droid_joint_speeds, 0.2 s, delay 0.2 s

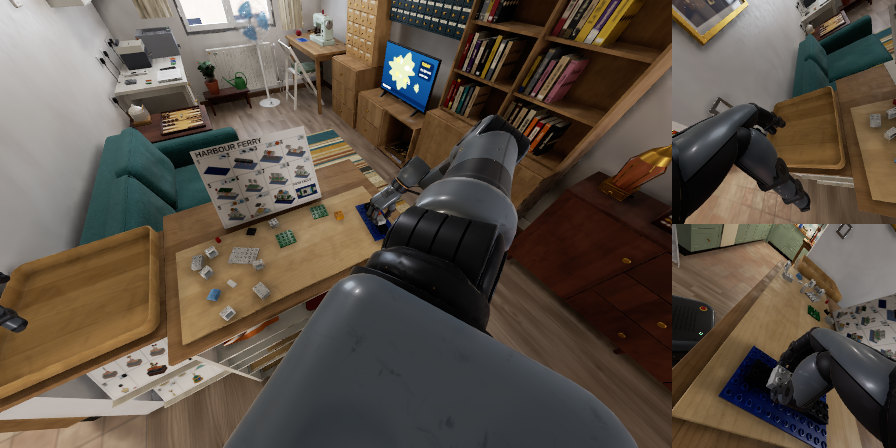R joints -17 91 -52 61 1 61 40, 244 -626 53, -1 1 -100, 63 77 0, 25, tips 16 24 124, 25 65 125, 6 66 124, -14 43 56. L joints 48 39 -35 115 35 -99 55, 595 110 362, 0 0 -100, -100 0 0, 96, tips 17 13 122, 29 -106 123, 6 -107 125, -18 -107 121. Torso joints 808. Base. Head -58 51. Camera 89 -61 707, 34 -54 -77, -85 -53 0

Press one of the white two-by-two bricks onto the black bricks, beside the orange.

[0.02, -0.01, -0.01, -0.02, -0.01, 0.01, 0.01, 0.72, -0.005, -0.055, 0.010, 0.000, 0.031, 0.006, 0.000, 0.027, 0.007, 0.000, 0.000, 0.000, 0.00, 0.00, -0.01, -0.01, 0.00, 0.00, 0.00, 0.00, 0.000, 0.000, 0.000, 0.000, 0.000, 0.000, 0.000, 0.000, 0.000, 0.000, 0.000, 0.000, 0.001, 0.000, 0.000, 0.00, 0.00, 0.00]
